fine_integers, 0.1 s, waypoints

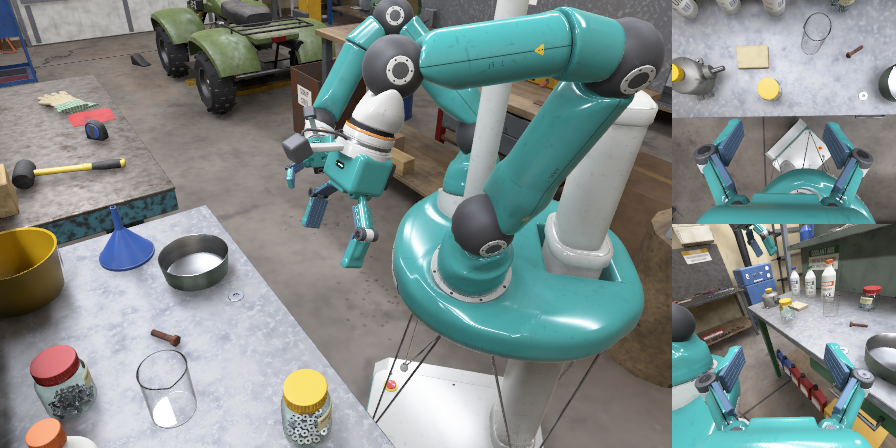R 386 102 175, -21 97 -12, 97 19 -13, 96. L 279 444 280, 27 30 -92, 67 -74 -5, 96. Camera 160 933 657, 18 -81 -56, -98 -22 0
38580,10153,17468,-12082,-13070,-9015,9599,27887,44438,27965,-27188,-10229,-5374,9597

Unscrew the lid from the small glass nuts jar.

39046,15587,11516,-12630,-13580,-10042,9600,29091,49363,21761,-27393,-12639,-2215,8799
